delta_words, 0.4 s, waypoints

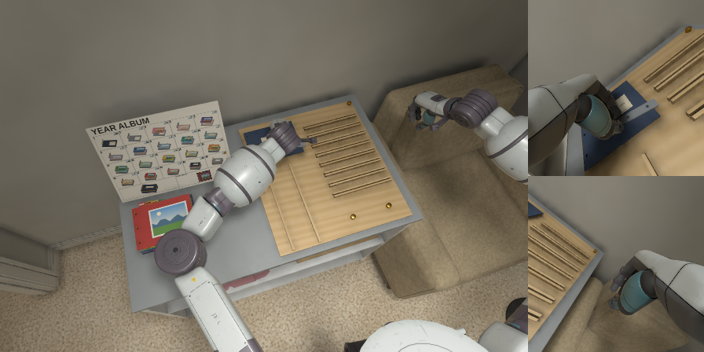R 534 907 658, 11 99 6, -30 -3 95, 13, tips 21 42 154, 30 75 154, 6 75 154. L 61 1035 646, 0 100 0, 16 0 -99, 13, tips 21 -41 153, 30 -75 154, 6 -75 154. Base. Camera 1080, 0 90 44, 100 0 0

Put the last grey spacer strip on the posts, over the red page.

R right 0 close 1t500500500i500501500m500500500 L down 5 tipaway 0 close 3t500497500i500501500m500502500 B500500500
